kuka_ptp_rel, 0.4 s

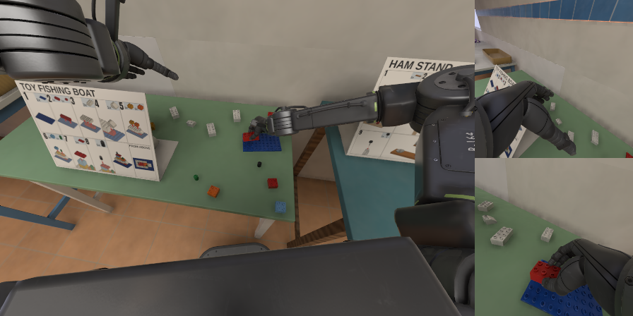R joints 100 42 -125 110 36 -39 117, 548 -105 60, 5 41 -91, 99 -13 0, 24, tips 13 21 104, 19 57 105, 4 59 105, -8 34 48, -18 34 44. L joints 145 48 -117 135 68 -73 154, 477 125 364, 53 -51 -67, -69 -73 1, 81, tips 13 10 103, 18 -89 104, 3 -89 105, -11 -90 102, -24 -88 86. Torso joints 615. Base. Camera 122 -7 535, 56 -5 -83, -10 -100 0

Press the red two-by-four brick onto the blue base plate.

R: PTP_REL {A1 -1.06, A2 2.27, A3 1.08, A4 -0.79, A5 1.58, A6 1.80, A7 -4.64}
R: GRIP(9.2)
R: SET_thumb({thumb_x -1.6, thumb_y 0.9, thumb_z 0.6})
R: SET_ring({ring_x 0.0, ring_y 0.9, ring_z -0.9})
R: SET_little({little_x -0.3, little_y 0.9, little_z -0.8})
L: PTP_REL {A1 -0.04, A2 -0.04, A3 -0.02, A4 0.03, A5 -0.07, A6 0.00, A7 0.08}
